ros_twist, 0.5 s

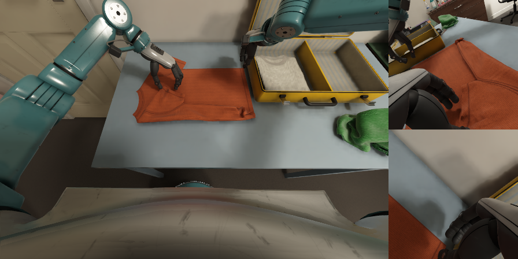R 644 -189 57, 0 0 -100, 100 4 0, 20, tips 15 29 124, 21 64 125, 4 64 125. L 544 104 30, -26 -1 -96, -5 100 0, 43, tips 15 -18 125, 21 -76 126, 4 -76 125. Base. Head 1 66. Camera 195 1 409, 41 0 -91, 1 -100 0

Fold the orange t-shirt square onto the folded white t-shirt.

right_twist: {linear: {x: 0.002, y: 0.002, z: -0.004}, angular: {x: 0.00, y: 0.00, z: 0.00}}
right_gripper: {position: 0.020}
right_thumb: {thumb_x: 0.000, thumb_y: 0.000, thumb_z: 0.000}
right_index: {index_x: 0.000, index_y: 0.000, index_z: 0.000}
right_middle: {middle_x: 0.000, middle_y: 0.000, middle_z: 0.000}
left_twist: {linear: {x: 0.027, y: 0.005, z: 0.020}, angular: {x: 0.05, y: -0.08, z: 0.21}}
left_gripper: {position: 0.027}
left_thumb: {thumb_x: 0.000, thumb_y: -0.017, thumb_z: 0.000}
left_index: {index_x: 0.000, index_y: 0.020, index_z: 0.000}
left_middle: {middle_x: 0.000, middle_y: 0.017, middle_z: 0.000}
cmd_vel: {linear: {x: 0.000, y: 0.000}, angular: {z: 0.000}}
head: {pan: 0.00, tilt: 0.00}
